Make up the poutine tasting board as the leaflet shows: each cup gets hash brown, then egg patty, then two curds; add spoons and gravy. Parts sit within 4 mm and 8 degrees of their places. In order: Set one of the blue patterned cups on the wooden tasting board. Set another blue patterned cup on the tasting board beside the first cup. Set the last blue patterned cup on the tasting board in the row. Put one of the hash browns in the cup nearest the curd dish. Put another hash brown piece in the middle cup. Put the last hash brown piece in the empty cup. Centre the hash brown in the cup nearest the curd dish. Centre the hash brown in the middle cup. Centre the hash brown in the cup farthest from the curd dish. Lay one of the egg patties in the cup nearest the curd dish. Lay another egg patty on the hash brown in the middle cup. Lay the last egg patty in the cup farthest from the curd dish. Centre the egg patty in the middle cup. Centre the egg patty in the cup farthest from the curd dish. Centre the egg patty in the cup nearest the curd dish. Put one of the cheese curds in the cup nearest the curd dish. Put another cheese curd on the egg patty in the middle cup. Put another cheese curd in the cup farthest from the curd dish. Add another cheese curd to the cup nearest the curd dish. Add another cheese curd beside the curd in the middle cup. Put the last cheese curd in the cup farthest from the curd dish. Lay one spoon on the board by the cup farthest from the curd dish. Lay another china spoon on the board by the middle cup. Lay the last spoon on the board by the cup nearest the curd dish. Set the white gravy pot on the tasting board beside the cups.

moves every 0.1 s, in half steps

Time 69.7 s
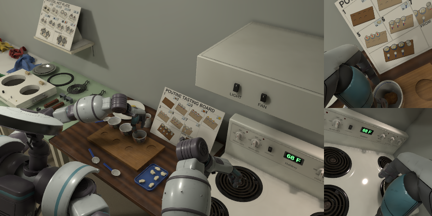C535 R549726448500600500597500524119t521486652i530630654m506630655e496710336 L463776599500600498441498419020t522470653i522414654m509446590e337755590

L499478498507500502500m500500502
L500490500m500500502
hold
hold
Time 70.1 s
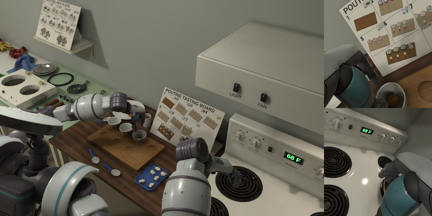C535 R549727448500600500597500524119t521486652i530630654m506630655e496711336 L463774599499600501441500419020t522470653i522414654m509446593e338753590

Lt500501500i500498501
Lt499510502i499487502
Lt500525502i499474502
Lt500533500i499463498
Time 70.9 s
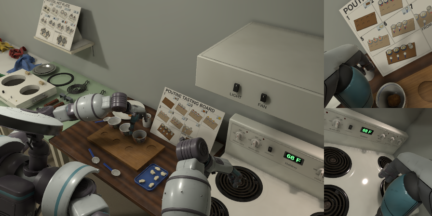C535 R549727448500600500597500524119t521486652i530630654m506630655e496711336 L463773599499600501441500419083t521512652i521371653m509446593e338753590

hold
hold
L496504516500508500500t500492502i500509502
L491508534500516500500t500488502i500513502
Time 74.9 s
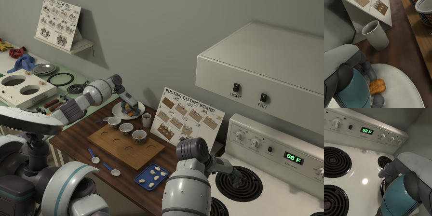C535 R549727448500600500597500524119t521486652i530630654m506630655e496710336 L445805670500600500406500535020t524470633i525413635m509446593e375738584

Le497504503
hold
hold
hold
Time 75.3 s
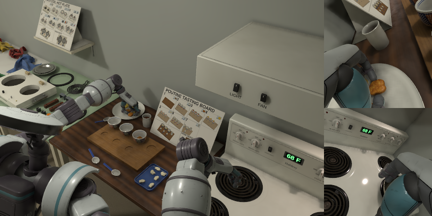C535 R549727448500600500597500524119t521486652i530630654m506630655e496710336 L445805670500600500406500535020t524470633i525413635m509446593e374738584

Lt500498500i500502500
Lt500495500i501505500
hold
Li501505500
Li500505500
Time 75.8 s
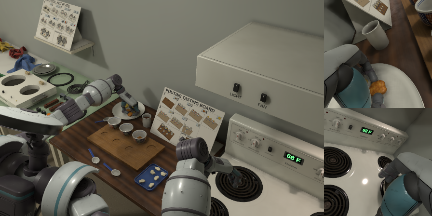C535 R549727448500600500597500524119t521486652i530630654m506630655e496710336 L445805670500600500406500535013t524466633i526418635m509446593e374738584

Lt500501500i500505500
Lt500502499i500501499m500500499
Lt500500499i500501499m500500496
Li500500499
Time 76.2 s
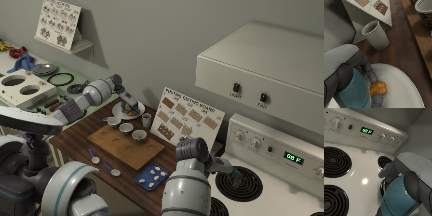C535 R549727448500600500597500524119t521486652i530630654m506630655e496710336 L445805670500600500406500535014t524467633i526420635m509446591e374738584

Lt500496499i500503499m500500496
Lm500500496
L500498500m500500496
L500496500m500500496
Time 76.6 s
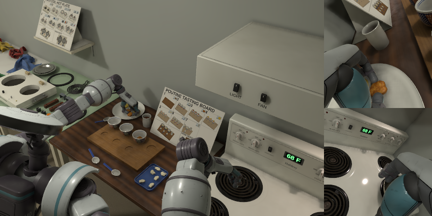C535 R549727448500600500597500524119t521486652i530630654m506630655e496710336 L445805670500600500406500535012t524466633i526420635m509446586e374739584

L500494500t500499500
L500492500
L500486500
L502478499
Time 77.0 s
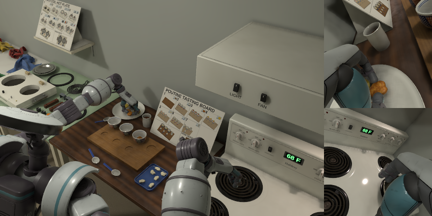C535 R549726448500600500597500524119t521486652i530630654m506630655e496710336 L445803670500600500406500535012t525466633i526421635m509446584e371740585

L500464500e481490512
L500446500e477482515
L500424500t500498499i501504499e473476514
L503416497500496500500
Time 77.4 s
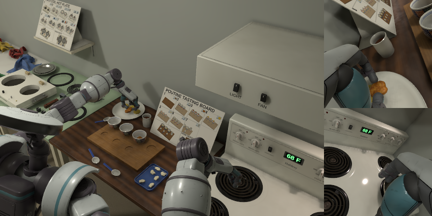C535 R549727448500600500597500524119t521486652i530630654m506630655e496710336 L445792670500600501406499535012t525466633i526421635m509446584e366737588

L507430488500488500500
L510456476500478500500
L513474467499470498500
L519486459499460498500
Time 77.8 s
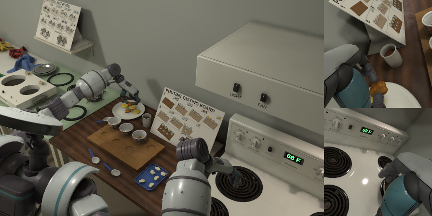C535 R549727448500600500597500524119t521486652i530630654m506630655e496711336 L447780665499600501402498521012t525466633i526421635m509446584e351741591

L523498450499452498500e412540507
L528502440499446498500e418532503
L530502433499440496500e430524502
L532506430499438496500
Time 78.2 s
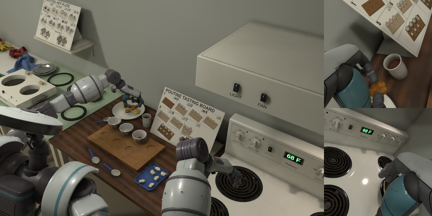C535 R549727448500600500597500524119t521486652i530630654m506630655e496710336 L453780653498600500402498481012t525466633i526421635m509446584e334747592

L532506430501438496500
L534506430501436498500
L534506430499434498500
L537506427500432500500
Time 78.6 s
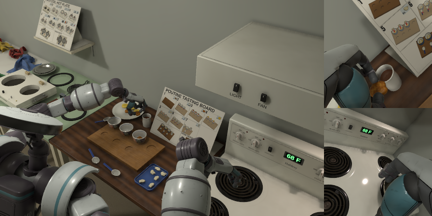C535 R549726448500600500597500524119t521486652i530630654m506630655e496710336 L460782638500600500422500438012t525466633i526421635m509446584e331750592

L538508422500430500500e551502498
L539506420501428502500
L537506420501426502500
L537506420501426502500
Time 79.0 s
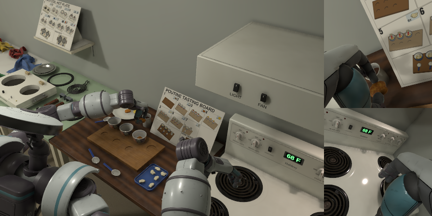C535 R549726448500600500597500524119t521486652i530630654m506630655e496710336 L467783621501600500464501407012t525466633i526421635m509446584e344752590

L537508420501426504500e612506476
L539508420499426504500e616476477
L539506420499426504500e616450475
L539504420499428504500e614418475
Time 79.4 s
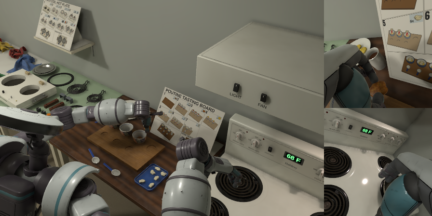C535 R549726448500600500597500524119t521486652i530630654m506630655e496710336 L475785605502600501518500402012t525466633i526421635m509446584e366749586

L537506420499428504500e611378474
L534504423499428504500e610362464
L535500425497428503500e610374449
L535502425497428503500e609406437
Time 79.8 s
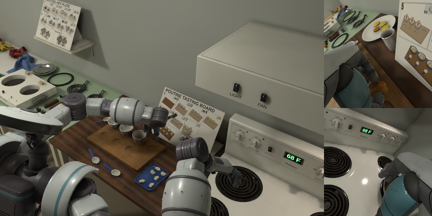C535 R549726448500600499597500524119t521486652i530630654m506630655e496710336 L483787588501600501565500424012t525466633i527421635m509446584e388724578

L532510432497434503500e592442436
L529522442499444502500e575480443
L518532461498462501500e550506463
L506538479496482501500e526522482
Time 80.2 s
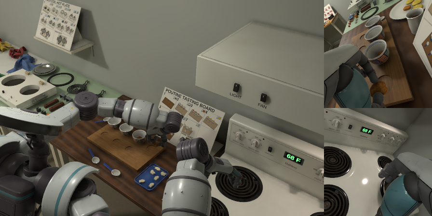C535 R549727448500600500597500524119t521486652i530630654m506630655e496711336 L489792576500600502590501455012t525466633i527421635m509446584e404718568

L503522495e510514493
L500510500498498501500e505506496
L500500500
hold
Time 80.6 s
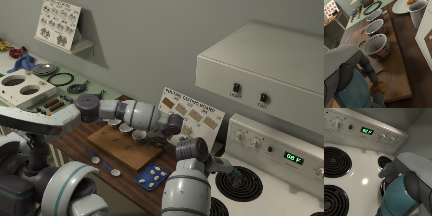C535 R549726448500600500597500524119t521486652i530630654m506630655e496711336 L489795575500600500591501458012t525466633i527421635m509446584e405720567

hold
hold
L499510498
L501520496500502500500e500524500
